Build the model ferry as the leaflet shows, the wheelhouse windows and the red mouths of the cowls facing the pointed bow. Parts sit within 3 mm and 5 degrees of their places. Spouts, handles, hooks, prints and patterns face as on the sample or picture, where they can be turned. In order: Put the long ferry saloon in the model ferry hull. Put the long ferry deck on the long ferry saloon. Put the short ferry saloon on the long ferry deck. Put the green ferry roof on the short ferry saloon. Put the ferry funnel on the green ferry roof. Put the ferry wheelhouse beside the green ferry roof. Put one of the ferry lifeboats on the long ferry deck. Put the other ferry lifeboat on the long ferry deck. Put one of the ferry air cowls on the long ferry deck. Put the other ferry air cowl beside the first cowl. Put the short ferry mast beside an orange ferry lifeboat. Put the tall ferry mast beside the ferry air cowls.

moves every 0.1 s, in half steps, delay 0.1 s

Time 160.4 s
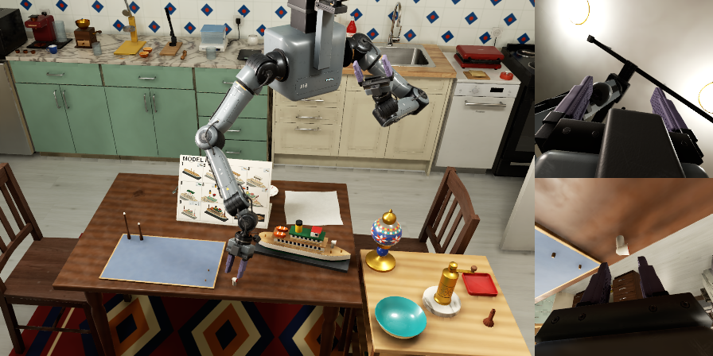C534 R473826572475588459586500450044e447725656 L590640651455411487584463461094e663713726

hold
R500514500
R499526497499502497500
R501530498
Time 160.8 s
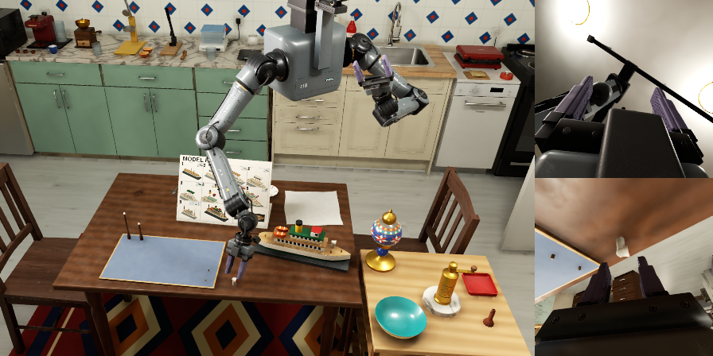C534 R472829572476588458586500449044e448726656 L590640651455411487584463461094e663713726

R501526498
R500520500
R500512500
R500506500
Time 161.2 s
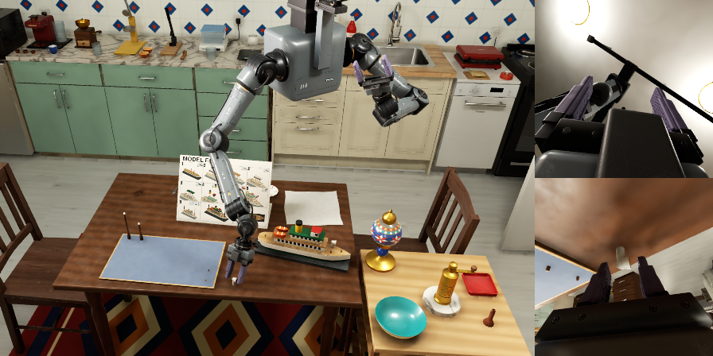C534 R472834572476588458586499449044e451728655 L590640651455411487584463461094e663713726

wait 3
R500500500500500500460
R500500500500500500460
R500500500500500500460
hold
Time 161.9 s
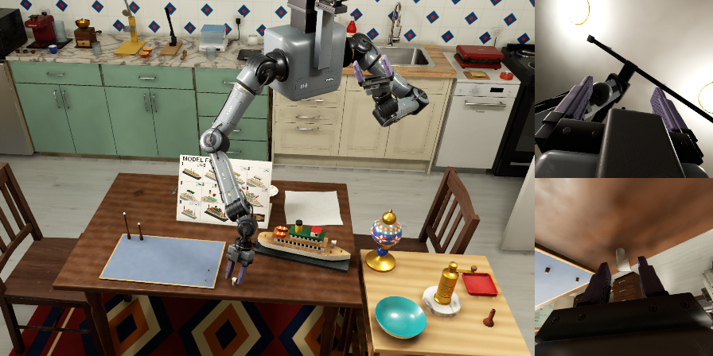C534 R472834572476588458586499449035e451728655 L590640651455411487584463461094e663713726

hold
R500500500500500500472
hold
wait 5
R500484500
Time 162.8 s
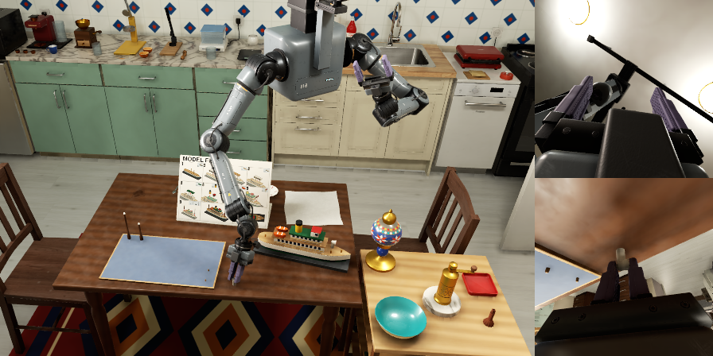C534 R472834572476588458586499449019e451728655 L590640651455411487584463461094e663713726

R500466500e477482499
R498444499
R500426500
R504412501
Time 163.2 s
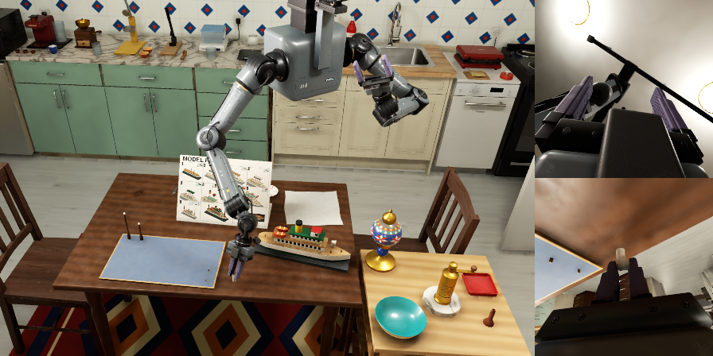C534 R472825572476588458586499449019e444723656 L590640651455412487584463461094e663713726

R508404502
R518400504500498500500e473476504
R529404507502496501500
R554430515502494501500
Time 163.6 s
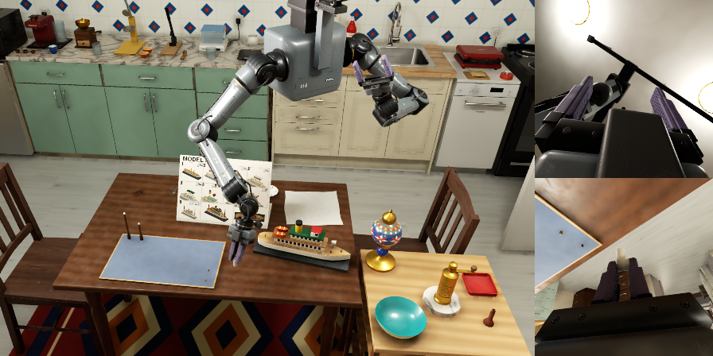C534 R476801573477588458587499451019e438719658 L590640651455411487584463461094e663713726

R579460524500494500500
R594482529500494500500
R599494530500492500500
R601500531500492500500e552538496
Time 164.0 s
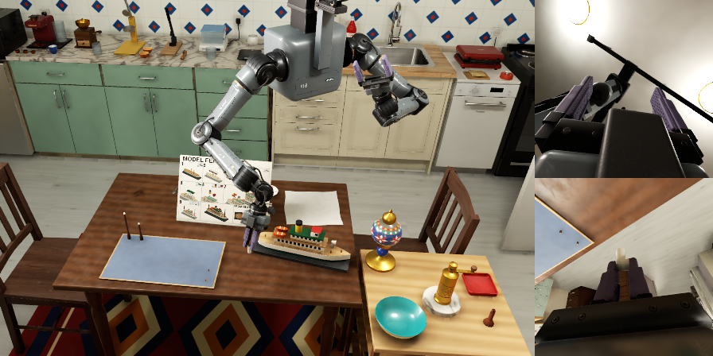C534 R493795579479588457589499454019e447727659 L590640651455411487584463461094e663713726

R601500531500492500500e555536493
R600500528500492500500e558536496
R599500530501494498500e560534496
R601500533501492498500e561528495
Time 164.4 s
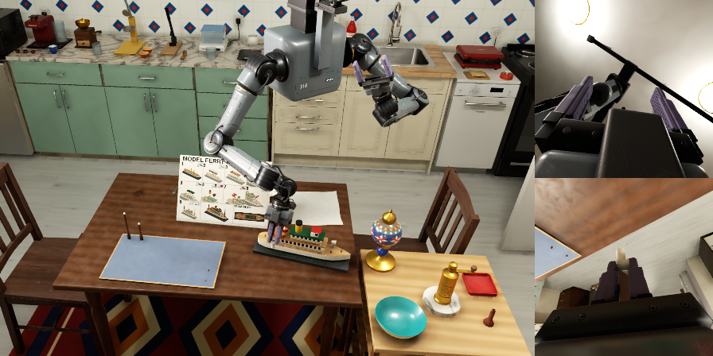C534 R515795585481588456592499460019e459735658 L590640651455411487584463461094e663713726

R599500530500492500500e560522490
R599500530500492500500
R599500530500492500500
R599500530500492500500
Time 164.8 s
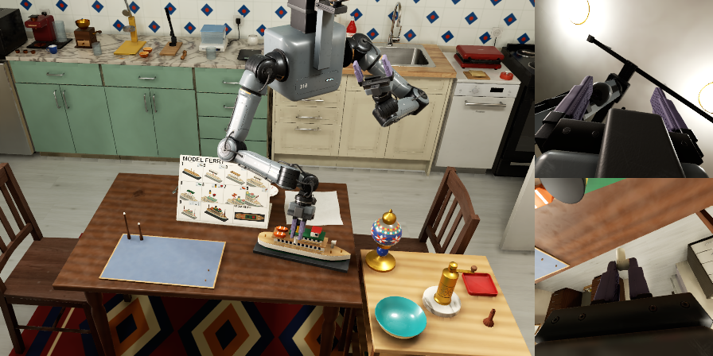C534 R537795592484588454594499465019e473740656 L590640651455411487584463461094e663713726

R599500530501492498500
R596502529501494498500
R587510529500494500500
R570530523500494500500
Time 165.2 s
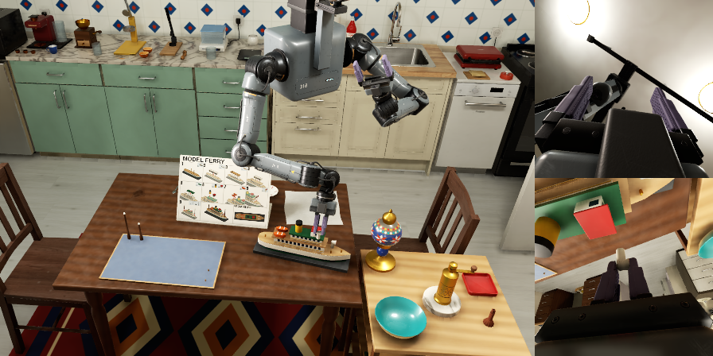C534 R559795599487588454595499470019e487741652 L590640651456411487584463461094e663713726

R549548516
R527554509
R513552504e518482470
R506546502
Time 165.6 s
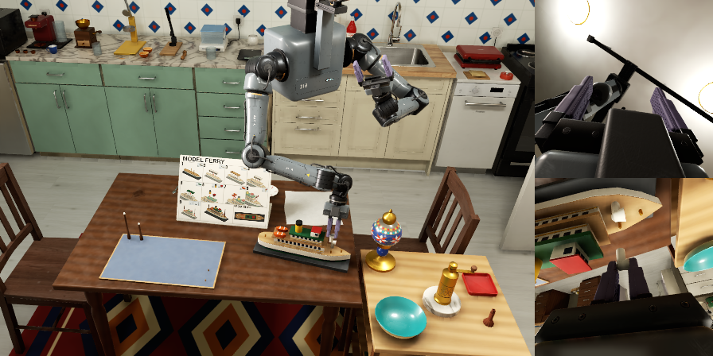C534 R568805602487588453596499472019e493737645 L590640651455411487584464461094e663713726

R503536499
R500526500
R500516500
R500508500
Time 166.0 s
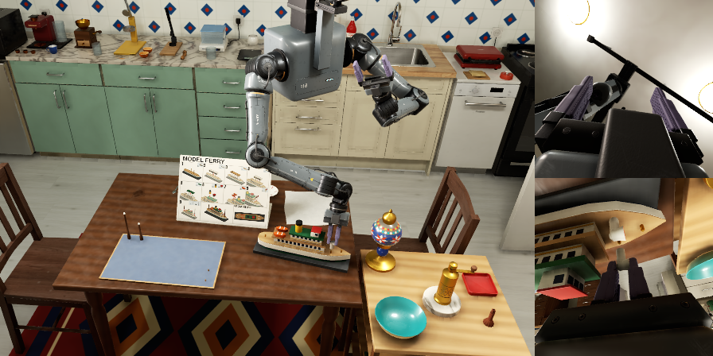C534 R569813602487588454596499472019e495735643 L590640651455411487584463461094e663713726

hold
hold
R500500500
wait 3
R501504503502498501500
R503510503
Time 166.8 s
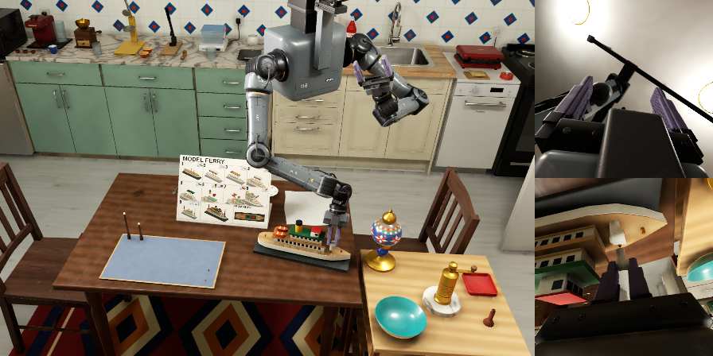C534 R569814602488588454596499472019e495735643 L590640651455411487584463461094e663713726

R501512503
R502510501
R500510500
R500512500
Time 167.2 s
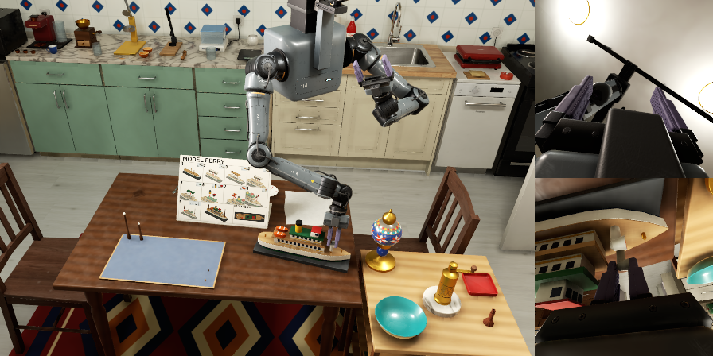C534 R569816603488588454596500473019e496735643 L590640651455411487584463461094e663713726

R500516500
R499500502
hold
hold
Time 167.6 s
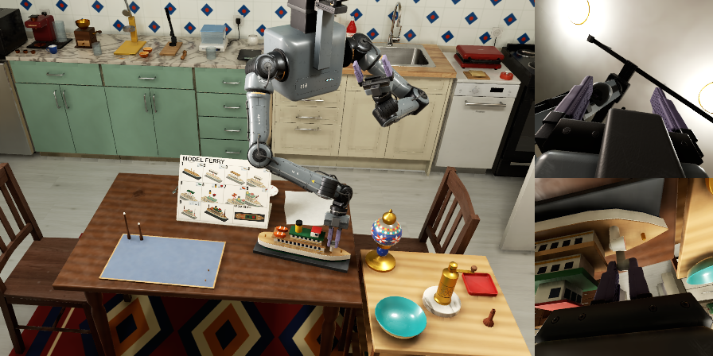C534 R570816603488588454596499473019e496736643 L590640651455412487584463461094e663713726

R499500497
hold
hold
R498494499
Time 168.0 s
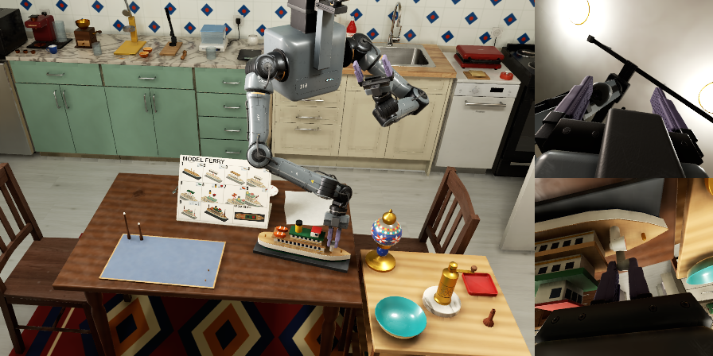C534 R569816603488588454596499473019e496735643 L590640651455411487584463461094e663713726

R498490499
hold
R502498501
hold
